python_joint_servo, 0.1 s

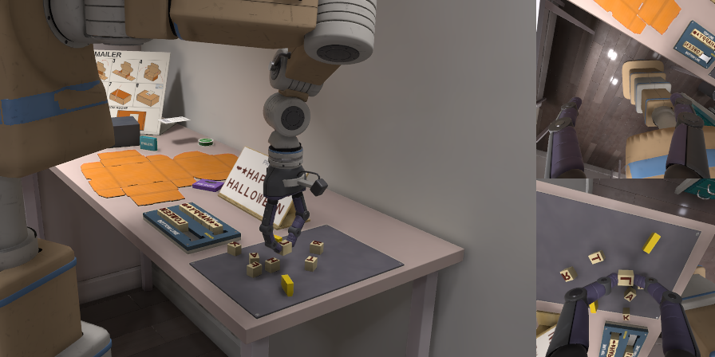R joints 89 73 -118 119 -64 -15 -28, 256 -425 65, 0 0 -100, -94 33 0, 16, tips 0 -17 145, 0 16 146. L joints 134 31 -94 125 -83 41 -84, 282 202 369, 0 0 -100, 0 -100 0, 126, tips 0 75 146, 0 -74 147. Torso joints 568. Base. Camera -636 -821 515, 85 41 -32, 44 -90 1
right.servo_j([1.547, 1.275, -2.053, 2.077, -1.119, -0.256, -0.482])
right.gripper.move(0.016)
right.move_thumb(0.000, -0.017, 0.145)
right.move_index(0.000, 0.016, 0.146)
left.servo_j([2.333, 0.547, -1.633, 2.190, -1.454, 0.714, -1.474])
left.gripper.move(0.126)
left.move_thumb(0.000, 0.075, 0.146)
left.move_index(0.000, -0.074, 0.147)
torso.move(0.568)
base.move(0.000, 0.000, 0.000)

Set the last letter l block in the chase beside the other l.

right.servo_j([1.535, 1.047, -2.036, 2.134, -1.149, -0.286, -0.154])
right.gripper.move(0.001)
right.move_thumb(0.000, 0.006, 0.134)
right.move_index(0.000, -0.018, 0.126)
left.servo_j([2.332, 0.547, -1.631, 2.194, -1.452, 0.713, -1.469])
